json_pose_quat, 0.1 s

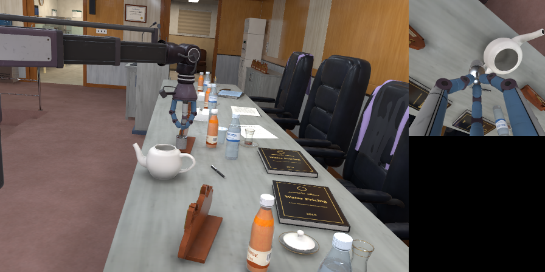R 442 -605 230, -1 0 -100, 100 5 -1, 11, tips 0 -13 146, 12 7 146, -11 7 146. Camera -800 -568 547, 96 -9 -27, -7 -99 9
{"arm": {"position": [0.442, -0.605, 0.230], "rotation": [0.001, -0.689, -0.725, 0.004], "gripper": 0.011, "thumb": [0.000, -0.013, 0.146], "index": [0.012, 0.007, 0.146], "middle": [-0.011, 0.007, 0.146]}}

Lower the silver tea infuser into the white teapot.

{"arm": {"position": [0.491, -0.565, 0.230], "rotation": [0.003, -0.657, -0.754, 0.000], "gripper": 0.000, "thumb": [0.000, -0.006, 0.143], "index": [0.002, 0.001, 0.141], "middle": [0.000, 0.000, 0.140]}}
